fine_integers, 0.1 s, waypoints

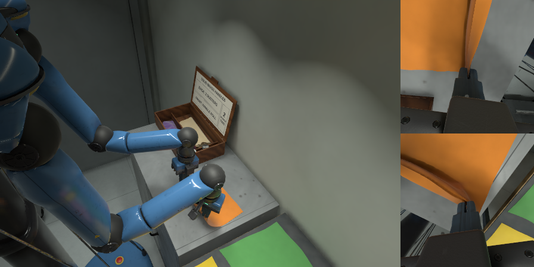R 442 -222 99, 1 13 -99, 59 -80 -10, 2. L 444 -38 75, -12 0 -99, -99 0 12, 3. Base. Camera 178 -635 880, 38 66 -65, 87 -50 0
44201,-22171,9900,-28725,-9408,-690,186,44404,-3805,7458,21554,-21582,-1280,265,0,0,0

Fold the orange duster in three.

46882,-22292,9275,-29328,-7517,1075,0,46303,-3917,6851,21399,-21425,-1568,112,7,-11,-1
